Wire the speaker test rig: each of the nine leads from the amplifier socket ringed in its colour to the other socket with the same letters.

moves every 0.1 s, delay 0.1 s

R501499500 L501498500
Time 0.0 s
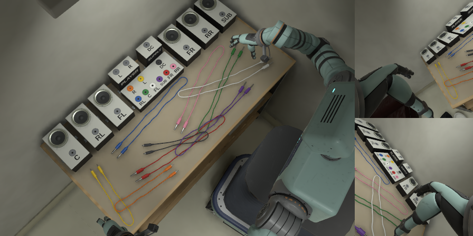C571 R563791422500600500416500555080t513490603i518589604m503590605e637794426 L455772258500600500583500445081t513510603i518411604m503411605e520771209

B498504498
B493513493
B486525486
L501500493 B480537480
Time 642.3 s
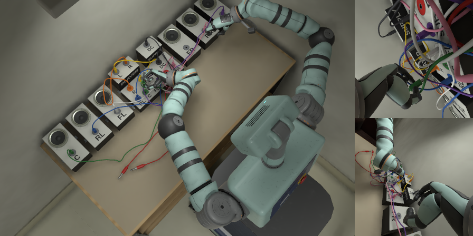C571 R536800446474597496404474487012t514522591i514557591m506537562e635780427 L464824402416529453550503413002t514469590i515449592m506462552e495776339

L500498498
hold
hold
L500495498
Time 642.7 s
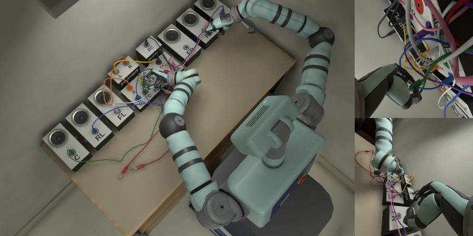C571 R536800446474597496404474487012t514522591i514557591m506537562e635780427 L464824403416527453550503413002t514469590i515449592m506462552e496776339

L500492498
L500489497
L500487497
L500488497
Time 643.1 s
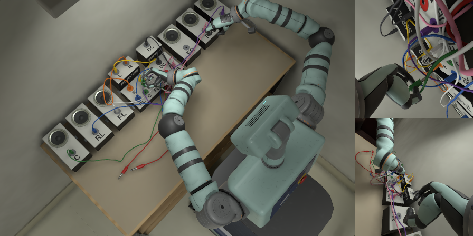C571 R536800446474597496404474487012t514522591i514557591m506537562e635780427 L464821402416527453550503413002t514469590i515449592m506462552e495774339

L500491497
hold
L500497498
hold
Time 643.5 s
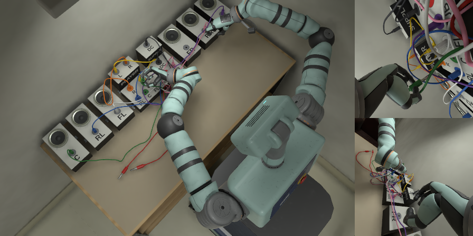C571 R536800446474597496404474487012t514522591i514557591m506537562e635780427 L464818402416527453550503413002t514469590i515449592m506462552e494772338

hold
hold
hold
L500499498
L500505498
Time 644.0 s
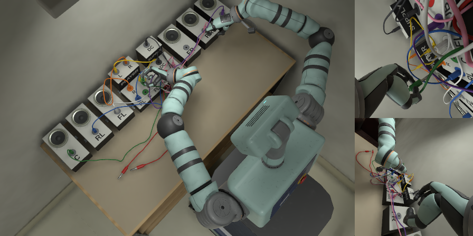C571 R536800446474597496404474487012t514522591i514557591m506537562e635780427 L464818402416527453550503413002t514469590i515449592m506462552e494772338

L500512498
L500518498
L500521498e508516504
L501520499
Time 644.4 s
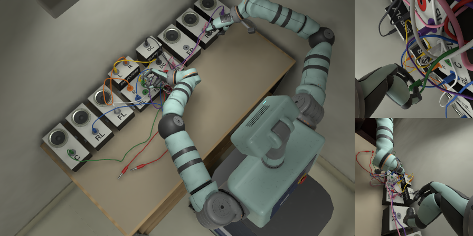C571 R536800446474597496404474487012t514522591i514557591m506537562e635780427 L464824402416527453550503413002t514469590i515449592m506462552e495776339

L501516499
L500511498
L500507497
hold
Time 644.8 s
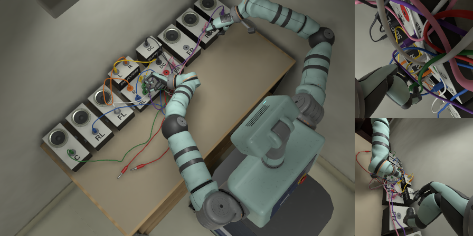C571 R536800446474597496404474487012t514522591i514557591m506537562e635780427 L464832402416527453550503413002t514469590i515449592m506462552e498781340

hold
hold
hold
hold
L501500499
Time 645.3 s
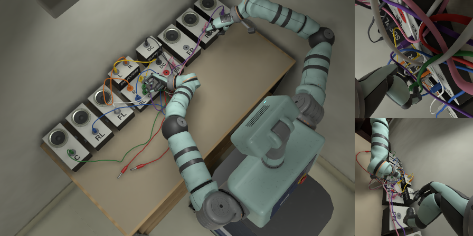C571 R536800446474597496404474487012t514522591i514557591m506537562e635780427 L464833402416527453550503413002t514469590i515449592m506462552e498782340

L502502499
L502504499
L501504499
L501503499
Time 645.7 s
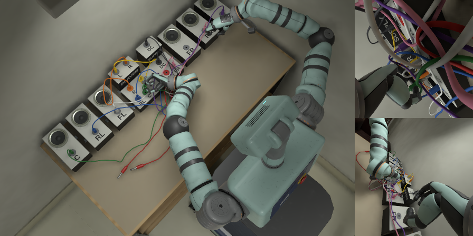C571 R536800446474597496404474487012t514522591i514557591m506537562e635780427 L464834403416527453550503413002t514469590i515449592m506462552e499784340

L501502498
L501501498
hold
hold
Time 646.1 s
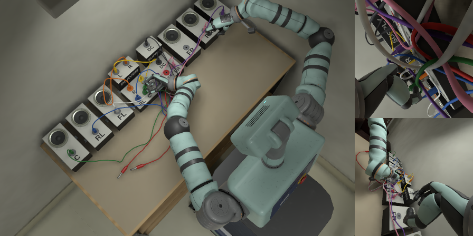C571 R536800446474597496404474487012t514522591i514557591m506537562e635780427 L464836403416527453550504413002t514469590i515449592m506462552e499785340

L500498498
hold
hold
L498500497
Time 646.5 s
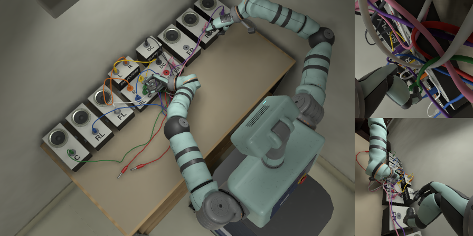C571 R536800446474597496404474487012t514522591i514557591m506537562e635780427 L464836403416527453550504413002t514469590i515449592m506462552e499785340

L496503497500500499500
L497504497502500494500
L498503497505500489500
L499503497506500486500t502488494i502512494
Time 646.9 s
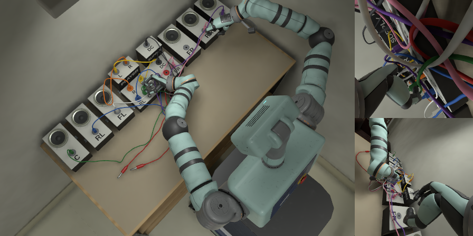C571 R536800446474597496404474487012t514522591i514557591m506537562e635780427 L463838402418533454550502413002t514469590i515449592m506462552e498785339

L499504498506500485500t503486492i503514492
L499504498506500486500t503484491i503516491
L499503498506500488500t504482489i504518489
L500502498503500492500t504480487i504519487
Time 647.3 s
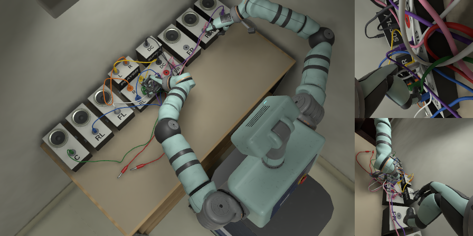C571 R536800446474597496404474487012t514522591i514557591m506537562e635780427 L463840403427553458550500413001t514469590i515449592m506462552e491781337

Lt505479485i505521485
Li505521485
hold
hold
hold
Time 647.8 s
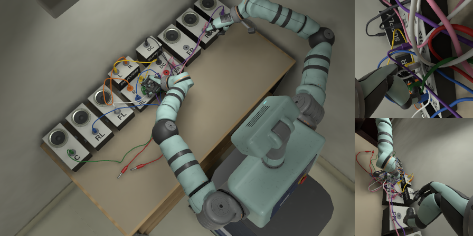C571 R536800446474597496404474487012t514522591i514557591m506537562e635780427 L463840403429557459550499413001t513469590i515449592m506462552e489780335

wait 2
L500499497t504481487i504520487m500500501
L499497496t503489493i503512492m500501504
Lt501501499i500502498m500501507
Lt500507500i499497499m500499507
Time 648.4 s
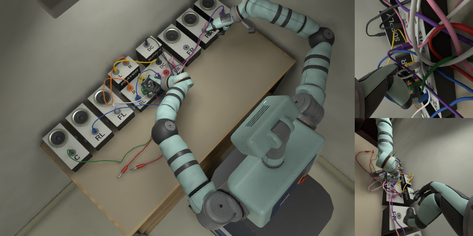C571 R536800447474597496404474487012t514522591i514557591m506537562e635780427 L463840402429557459550499413001t514469590i516448592m506463553e489780335

L501496497t499508501m500500505
L500493498t499507501i498497500m500500504e502496502
L500490498t500505501
L500488499t500501500
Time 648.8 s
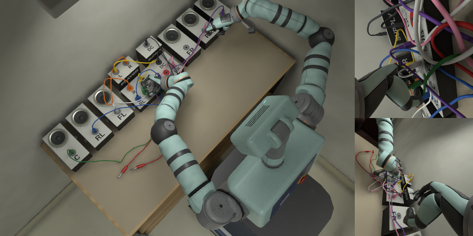C571 R536800446474597496404474487012t514522591i514557591m506537562e635780427 L463839402429557459550499413009t514476590i515445591m506463560e489778335

L500489499t500499500i500501500
L501492498i500501500
L501495498
hold
